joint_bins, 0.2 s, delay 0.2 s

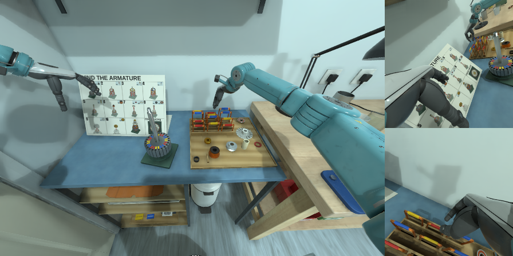R joints 93 32 -75 53 74 -61 43, 724 -255 940, -4 35 -94, 96 -26 -13, 5, tips 15 32 124, 16 60 125, 6 44 74. L joints 104 34 -63 39 101 -84 -39, 666 290 1068, -5 -14 -99, -68 73 -7, 96, tips 15 12 123, 21 -106 124, 4 -106 125. Torso joints 242. Base. Head -12 42. Camera 177 -17 1303, 73 -15 -67, -21 -98 0

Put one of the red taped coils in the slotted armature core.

123 125 129 122 128 131 125 14 128 128 128 128 128 128 128 128 128 128 128 128 128 128 128 128 255 128 128 128 128 128 128 128 128 128 128 128 128 128 128 128
